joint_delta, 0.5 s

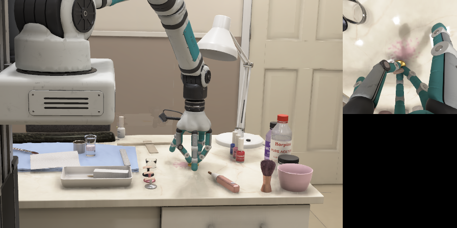R joints -58 70 67 0 43 46, 407 547 28, 0 -1 -100, 98 21 0, 6, tips 0 -9 146, 99 -32 140, 6 9 146, -8 10 146, -98 -32 141. Torso joints 764. Camera 158 -1004 504, 11 97 -21, 99 -11 3

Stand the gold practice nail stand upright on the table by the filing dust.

R500509493500496500501t500499500i499501501m500501500r500501500l500500500
